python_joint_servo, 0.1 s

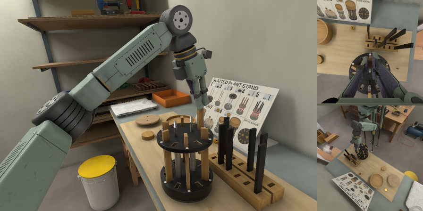R joints -78 105 61 71 87 104 -10, 704 389 1097, 30 6 -95, 21 -98 0, 8. Torso joints 612. Base. Camera 444 -100 1272, 23 92 -31, 96 -27 -9
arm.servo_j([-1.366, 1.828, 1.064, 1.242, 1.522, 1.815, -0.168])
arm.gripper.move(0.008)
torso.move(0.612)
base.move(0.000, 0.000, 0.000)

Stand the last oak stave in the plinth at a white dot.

arm.servo_j([-1.398, 1.769, 1.087, 1.325, 1.538, 1.775, -0.195])
arm.gripper.move(0.000)
